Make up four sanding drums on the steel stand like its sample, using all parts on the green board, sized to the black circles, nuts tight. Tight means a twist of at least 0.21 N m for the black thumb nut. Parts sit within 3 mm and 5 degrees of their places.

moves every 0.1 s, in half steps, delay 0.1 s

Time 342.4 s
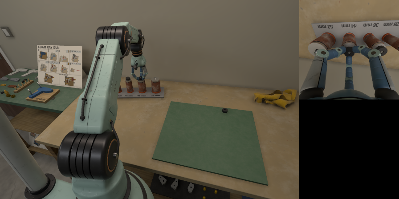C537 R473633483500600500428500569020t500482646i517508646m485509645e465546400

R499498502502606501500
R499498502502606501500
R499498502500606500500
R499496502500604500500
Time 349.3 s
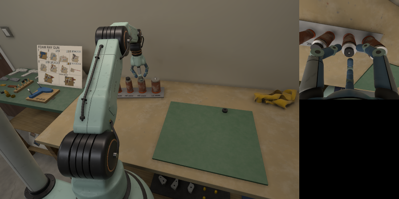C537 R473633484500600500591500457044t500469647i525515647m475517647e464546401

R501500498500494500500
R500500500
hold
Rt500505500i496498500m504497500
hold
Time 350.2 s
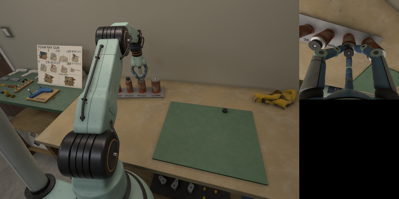C537 R473633484500600500593500464029t500478647i520512647m480511647e464546400

Rt500499500i495498500m501500500
R500500500500502500500t500499499i495498500m500500499
R500500500500506500500t500506498i495497498m507496497
R500500500500512500500t500515494i485492491m518489491
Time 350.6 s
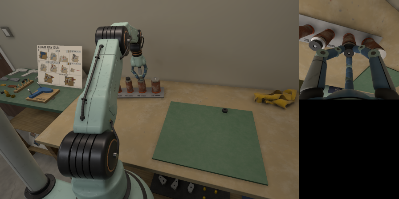C537 R473633483500600500593500463025t500479647i517509647m482511647e464546400

R500500500500516500500t500519491i479488486m523486486
R500500500500522500500m522487487
R500500500500528500500i479490487
R500500500500532500500t500517492
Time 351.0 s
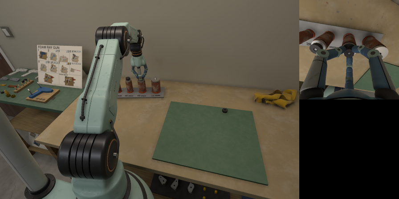C537 R473633484500600500588500452021t500481646i516507646m484511646e464546400

R500500500500532500500m519485488
R500498500500528500500i478493488m519484488
R500498500500524500500
R501498498502520501500t500518491i474494485m520480485
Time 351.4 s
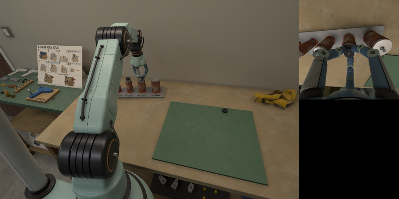C537 R473633484500600500575500433020t500483646i517505646m486513646e464546401

R501498498502514501500t500520490i471493483m522477483
R500498500500508500500t500522488i468493480m523475480
Ri468494481
Ri468495481
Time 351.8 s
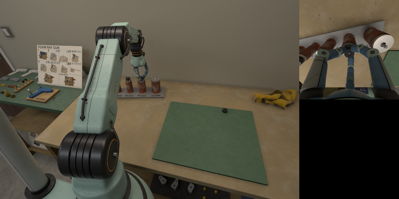C537 R473633484500600500567500426019t500483646i517504646m487514646e464546400

Ri468496481m522474480
hold
Rt501522488i467497481m522473480
hold
R501496498t501522488i466498481m521472480
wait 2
R499496497500510500500t501522488i466499481m521471480
R499496497500518500500
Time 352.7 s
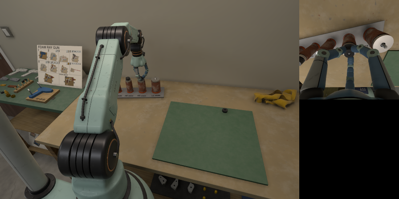C537 R473633484500600500566500425019t500483646i516504646m486513646e464546400

R499496497500520500500t501522488i466501481m521470479
R499496497500520500500t501522488
R499498497500518500500t501522488i465502481m520469479
R499498497500514500500t501522488i465503481
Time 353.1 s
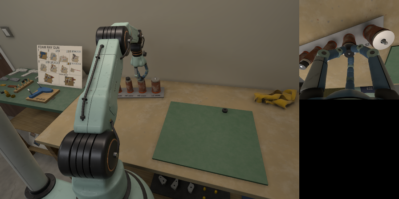C537 R473633484500600500556500417019t500483646i516504646m487514646e464546401

Rt502522488m520468479
Rt502522488m519467478
Rt502522488
Rt502522488m519466478
Rt501517491i472501486m517473484
R499496497500498500500t500506498i491499497m507492497
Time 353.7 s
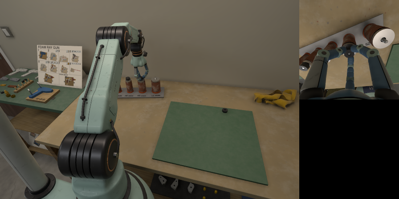C537 R473633484500600500554500416019t500483646i516504646m486514646e465546401

R499496497500492500500t500499500i501501500m499500500
R499496497501490498500t500497500i502502500m497501500
R498492499501490498500t500495499i503504499m495502499
R498484499500494500500t500490500i508509500m489502500
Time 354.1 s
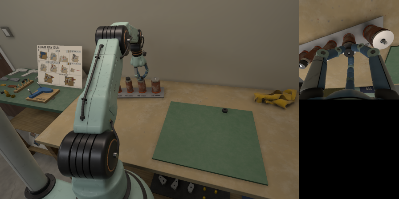C537 R473633483500600500559500420025t500480646i519504646m485515647e464546400

R504476498500496500500t500491500i509510500m491501500
R517468492500494500500i505508501m493499501
R533466480500488500500t500498500
R559478465498478499500i499501500m499499500
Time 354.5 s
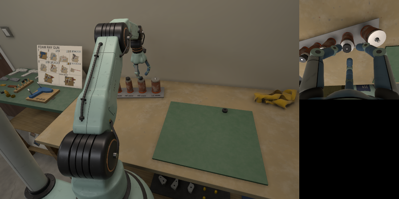C537 R476627482500600501564500423043t500471646i526514646m475515647e465543399

R579494455498470499500i499500500
R589504451499466502500
R590508449499466502500
R588510448498466499500
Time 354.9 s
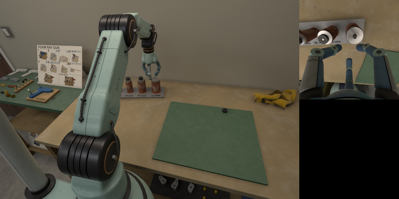C537 R493626473500600500580501440043t500471646i526514646m475515647e472536393

R588512448498466499500
R590516449500466500500
R590518449500466500500
R589518451499466497500
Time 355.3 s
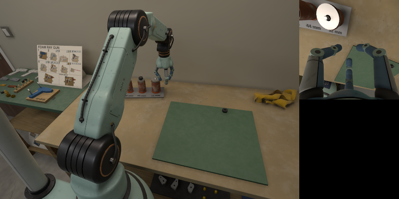C537 R513629462499600500593501462043t500471646i525514646m475515647e481533388

R587518450499466497500
R587518450498466499500
R591518448498466499500
R591518448500466500500
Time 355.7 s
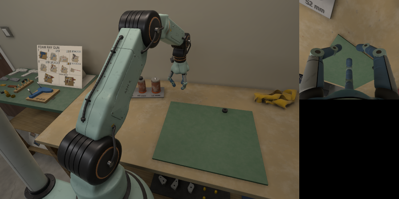C537 R533633451500600500599500487043t500471646i525514646m475515647e490533384

R590518449500466500500
R589518451498466499500
R587518450498466499500
R587518450500468500500
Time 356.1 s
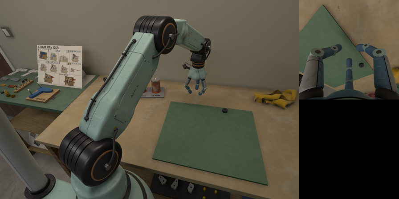C537 R552637440500600500599500513043t500471646i525514646m475515647e501537380

R590520449501466498500
R590518449501466498500
R587518450498468499500
R578518456498470499500
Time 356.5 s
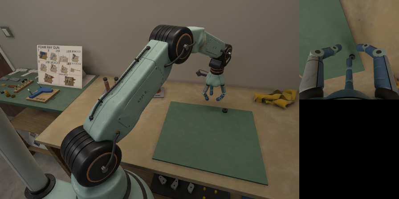C537 R572641429499600500593500538043t500471646i525514646m475515647e512543376

R568514462501474498500
R547510473501482498500
R529506483498488499500
R514502492498494499500
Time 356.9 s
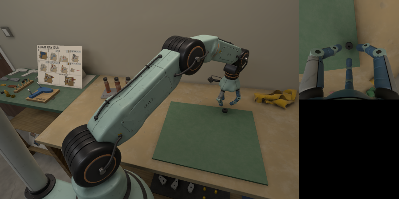C537 R585644422500600500585500553043t500471646i525514646m475515647e520551372

hold
R500500500
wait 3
R499502502
hold
hold
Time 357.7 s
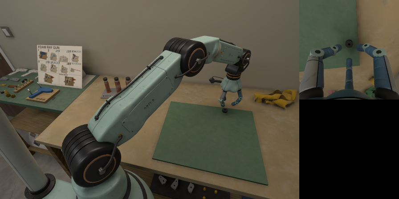C537 R586644422500600500584500555043t500471646i525514646m475515647e521553372

hold
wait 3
R500520500
R500538500
R502546501
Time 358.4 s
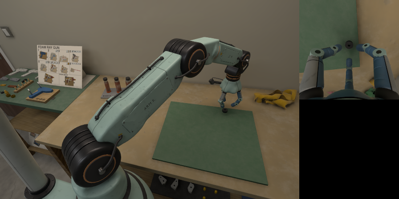C537 R586647422500600500584500555043t500471646i525514646m475515647e521554372

R502544501
R500534500
R500520500
R500514500
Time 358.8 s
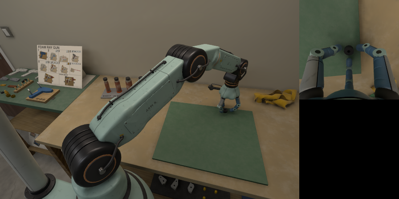C537 R587655422500600500584500555043t500471646i525514646m475515647e523558373

R500510500
R500506500
hold
hold
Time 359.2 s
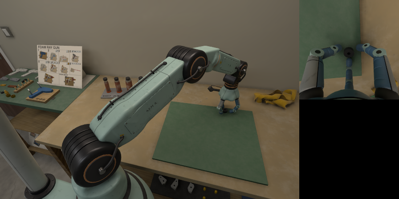C537 R586657422500600500584500555043t500471646i525514646m475515647e523560374

hold
Rt500504500i496498500m504497500
hold
Rt500504500i496498500m504497500
Rt500504500i496498500m504497500
Rt500504500i496498500m504498500
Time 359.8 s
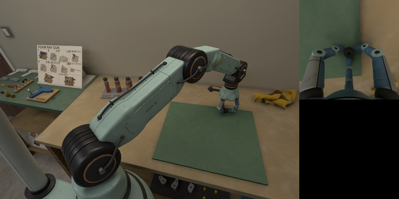C537 R586657422500600500584500555035t500474646i522513646m478512647e523560374

Rt500504500i496498500m505498500
Rt500504500i496498500m505498500
Rt500504500i496498500m505497500
Rt500499500i496498500m500499500
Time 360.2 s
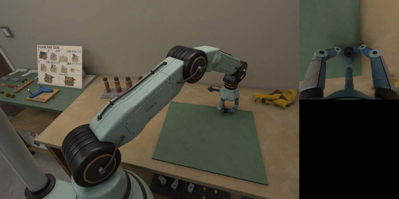C537 R587657422500600500584500555025t500479646i518510646m483510647e523560374

Rt500505498i493496497m507495496
R500500500t500511495i486492492m515491491
Rt500517492i481489488m522489487
R500498500m521489488
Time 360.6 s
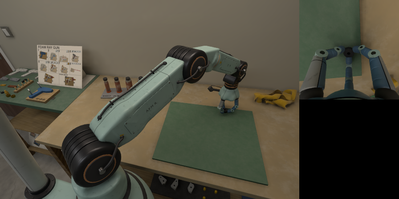C537 R587657422500600500584500555022t500480646i516509646m484509646e523560374

R500494500
R500486500
R500478500i482491489m520488488
R492470505500492500500
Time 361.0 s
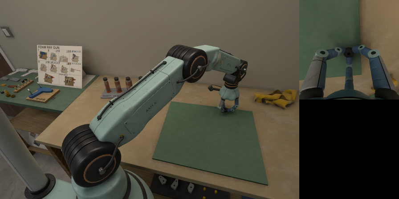C537 R587656422500600500584500555021t500481646i516508646m484509646e523559374

R478460513500476500500
R461458525500456500500
R448468536499438502500
R439476542499428502500
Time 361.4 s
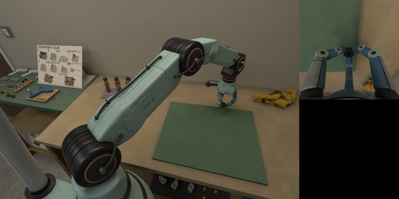C537 R582648425500600500572499569021t500481646i516508645m484509646e519552374

R436480543500424500500
R435480545500424500500i482492490
R435482545499424502500
R435482545499424502500
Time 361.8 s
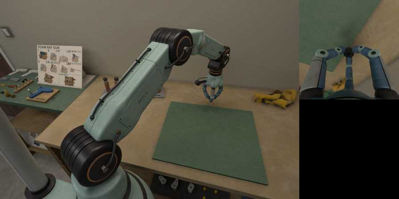C537 R568643434500600500524499597021t500481646i516508645m484509646e511545378

R435482545500424500500
R435482545500424500500
R436484543500426500500
R437482546500424500500
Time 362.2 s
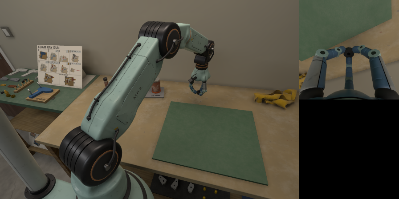C537 R553639443500600500466500594021t500481646i516508645m484509646e503541382

R435482545499424502500
R435482545499424502500
R435482545500424500500
R435480545500424500500
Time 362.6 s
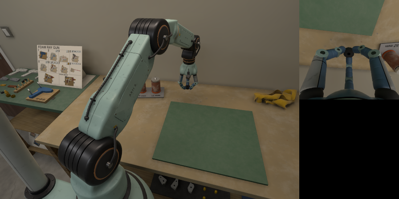C537 R539635453500600500420500560021t500481646i516508645m484509646e496539385

R436482543500424500500
R436484543500424500500
R438482544500424500500
R435482545500424500500
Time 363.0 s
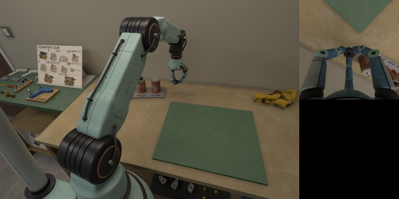C537 R525631462500600500400500506021t500481646i516508645m484509646e488539389

R435484545500424500500
R435482545500424500500
R436482543499426502500
R439484542499428502500
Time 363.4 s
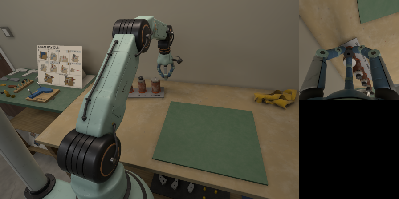C537 R510627472500600500413500450021t500481646i516508645m484509646e481541393

R447488538500436500500i482493490m520488488
R456490529502448501500
R470494519502464501500
R484496511500480500500
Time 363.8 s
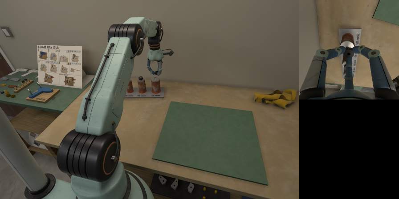C537 R498624480500600500447500415021t500481646i515509645m484509646e476545397

R494498506500492500500
hold
hold
hold
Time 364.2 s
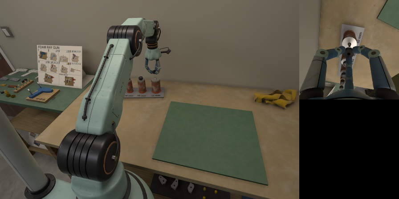C537 R496624481500600500455500411021t500481646i515509645m484509646e475546398

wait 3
R501516498
R501530498
R501528498
R500520500
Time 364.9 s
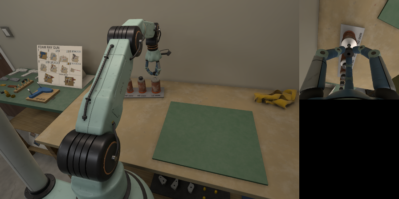C537 R496627481500600500455500411021t500481646i515509645m484509646e475546399

R500514500
R500510500
R500508500
R500508500
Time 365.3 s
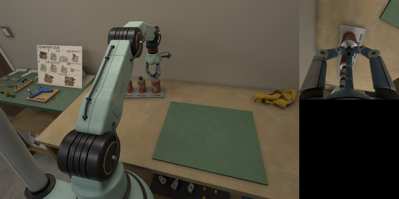C537 R496630481500600500455500411021t500481646i515509645m484509646e475547399

hold
hold
hold
R500504500
R500508500
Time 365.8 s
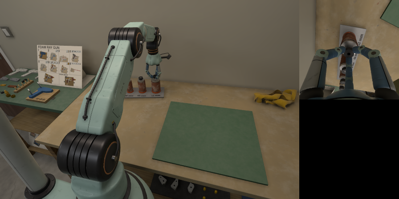C537 R496631481500600500455500411021t500481646i515509645m484509646e475548399

R500508500500502500500
R500506500500506500500
R500504500500518500500
R499504502500536500500
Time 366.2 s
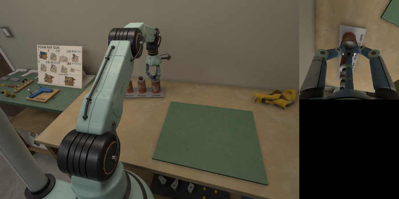C537 R496633481500600500453500412021t500481646i515509646m484509646e476548399

R499504502500566500500
R500504500500592500500
R500504500500606500500
R502504501500608500500
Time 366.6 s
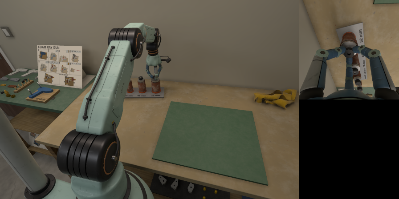C537 R496633481500600500418500442021t500481645i516509646m484509646e475548399

R502504501500610500500
R502504501500608500500
R500504500500610500500
R500504500500608500500
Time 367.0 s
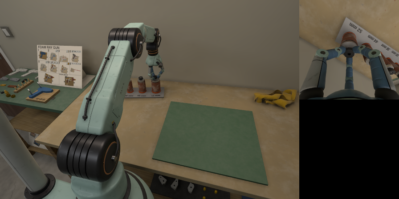C537 R496633481500600500402500520021t500482645i516509646m485510646e475548399

R502504501500608500500
R502504501500606500500
R502504501502608501500
R502504501502608501500
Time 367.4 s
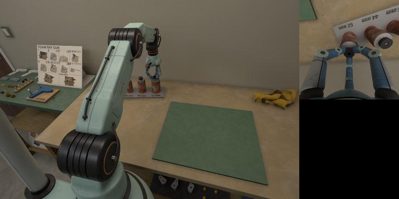C537 R496633481500600500447500585021t500482645i516509646m485510646e475548399

R502504501500610500500
R502504501500610500500
R502504501502610501500
R502504501502608501500
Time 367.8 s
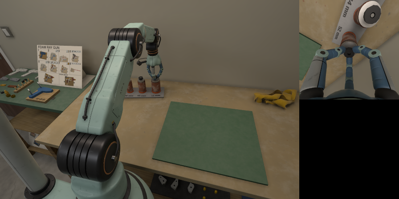C537 R496633481500600500526500596021t500481645i516509646m485510646e475548399

R502502501500608500500t499514493m520487487
R502502501500610500500
R502504501502608501500
R500502500502606501500
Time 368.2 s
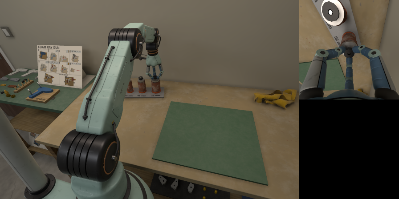C537 R496633481500600500588500547021t500481645i516509646m485509646e475548399

R500502500502608501500t499514494i481494491
R502502501500608500500
R500502500500608500500
R500502500502608501500
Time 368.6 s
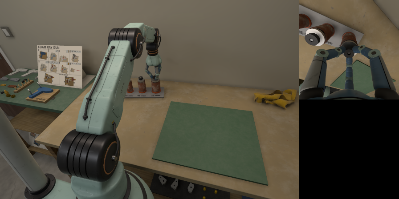C537 R496633481500600500595500468021t500481646i516509646m485509646e475548400

R500502500502606501500
R500502500500606500500
R500502500500606500500
R500502500500600500500
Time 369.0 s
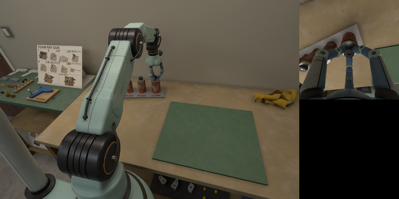C537 R496633481500600500541500409021t500481646i516509646m485510646e475548399

R500502500500562500500
hold
R500502500500504500500
hold
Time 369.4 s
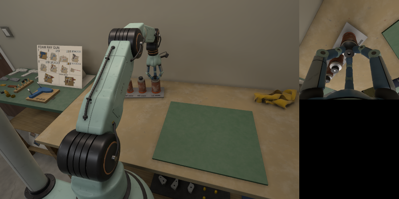C537 R496633481500600500494500400021t500481646i516509646m485510646e475548399

hold
R500500500500496500500t499511495i485495493m515490491
R500496500500492500500t500504498i495498498m505496497
R500496500500488500500t500499500i501500500m499501500
